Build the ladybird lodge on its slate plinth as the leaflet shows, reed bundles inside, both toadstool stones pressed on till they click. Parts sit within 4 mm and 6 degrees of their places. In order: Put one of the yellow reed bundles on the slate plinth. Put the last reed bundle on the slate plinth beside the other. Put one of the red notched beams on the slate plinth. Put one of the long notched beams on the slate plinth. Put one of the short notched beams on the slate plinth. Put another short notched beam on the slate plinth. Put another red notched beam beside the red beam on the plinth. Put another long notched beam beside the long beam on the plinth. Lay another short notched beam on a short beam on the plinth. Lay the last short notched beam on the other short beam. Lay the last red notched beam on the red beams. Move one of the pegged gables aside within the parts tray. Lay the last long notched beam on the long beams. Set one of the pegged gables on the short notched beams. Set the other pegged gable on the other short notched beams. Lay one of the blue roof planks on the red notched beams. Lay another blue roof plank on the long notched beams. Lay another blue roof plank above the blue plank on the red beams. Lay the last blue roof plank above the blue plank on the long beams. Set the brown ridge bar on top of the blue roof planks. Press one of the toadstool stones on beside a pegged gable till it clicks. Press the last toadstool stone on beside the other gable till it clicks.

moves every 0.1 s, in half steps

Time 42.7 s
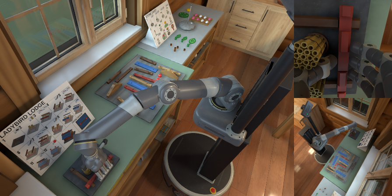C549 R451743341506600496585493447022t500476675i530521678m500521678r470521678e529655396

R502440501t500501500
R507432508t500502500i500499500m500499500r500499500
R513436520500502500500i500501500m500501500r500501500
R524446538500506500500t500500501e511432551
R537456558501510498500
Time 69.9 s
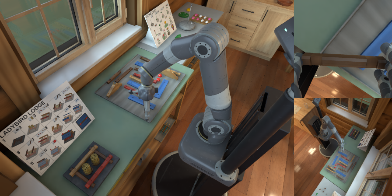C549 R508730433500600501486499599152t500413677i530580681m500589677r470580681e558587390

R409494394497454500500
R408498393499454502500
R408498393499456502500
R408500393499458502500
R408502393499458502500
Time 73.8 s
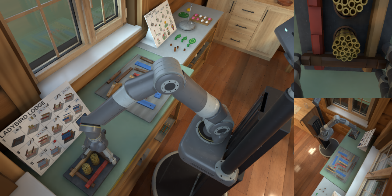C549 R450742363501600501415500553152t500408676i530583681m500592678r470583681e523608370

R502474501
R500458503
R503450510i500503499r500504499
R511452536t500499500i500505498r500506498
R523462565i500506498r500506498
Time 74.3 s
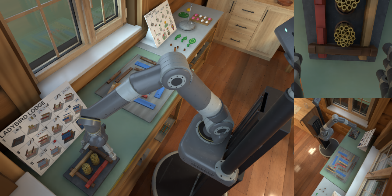C549 R451732366500600501415500553152t500408676i530585680m500591678r470586680e529602372

R531470596498498499500i500505498
R538476616m500499500r500503499
R544484628500498500500
R544490631500496500500
R544492631i500501500
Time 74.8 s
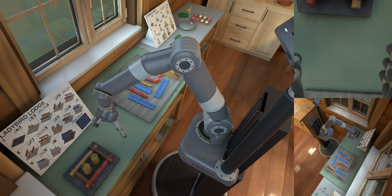C549 R461726397500600500414500551152t500407676i530590678m500590678r470590678e539596385

R544494634501496498500
R544496634501496498500
R544498631500496500500
R544502631500496500500
R544502631500496500500
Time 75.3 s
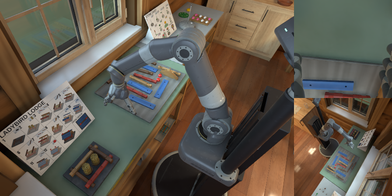C549 R473725434500600499412500547152t500407676i530591678m500590678r470590678e543596399

R544504631
R543504633501496498500
R544506631
R544506631502496501500
R544508631502496501500
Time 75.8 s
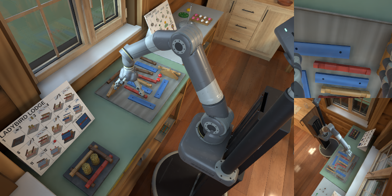C549 R485726470500600499410501544152t500407676i530591678m500590678r470590678e545601415

R546508632502496501500
R543510633502496501500
R544512631502496501500
R544516631
R544516631500498500500
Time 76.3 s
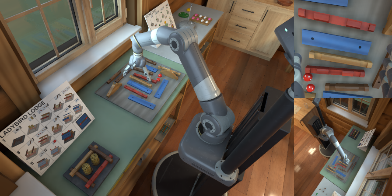C549 R497729507500600499408500540152t500407676i530591678m500590678r470590678e546614435

R542520627500496500500
R541522621
R535526604
R527526583504498501500
R516524552
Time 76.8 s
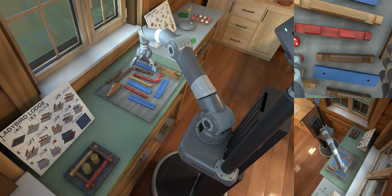C549 R507736537500600499407501538152t500407676i530591678m500590678r470590678e549636453

R508518526
R503510510
hold
hold
R500498500500500500500
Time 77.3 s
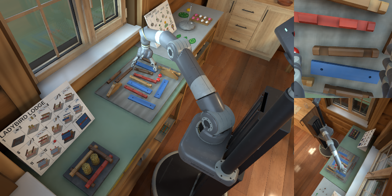C549 R509738540500600500407500538152t500407676i530591678m500590678r470590678e549640455

R500500500
hold
hold
R497506500
R494516501
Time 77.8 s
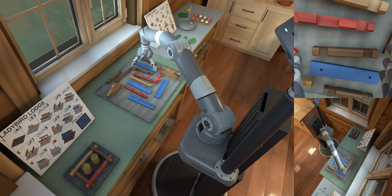C549 R508739541500600500407500538152t500407676i530591678m500590678r470590678e549640456

R493528500
R494536501
R500534500
R504526498
R504518498
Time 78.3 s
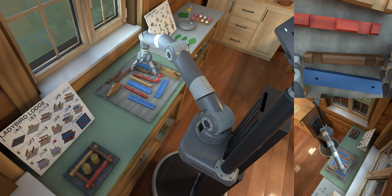C549 R508747541500600500407500538152t500407676i530591678m500591678r470590678e548644457

R501514498
hold
Rm500498501
Rt500505500i500495500m500492501r500495500
Rm500493501
